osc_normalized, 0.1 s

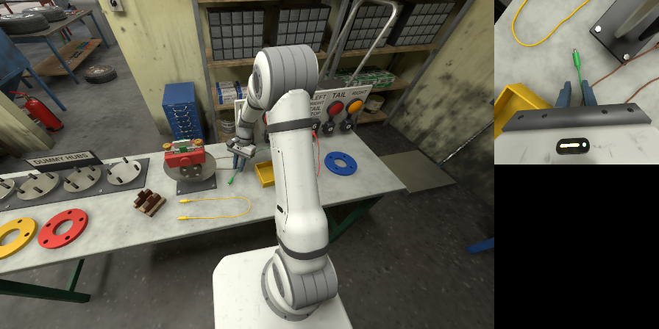R 513 83 42, -26 23 -94, 65 76 0, 21. Base. Head -10 49. Camera 1 136 654, 65 -12 -75, -18 -98 0

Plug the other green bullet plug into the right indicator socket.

[-0.053, 0.052, 0.052, 0.021, 0.033, 0.011, 0.39, 0.000, 0.000, 0.000, 0.000, 0.000]
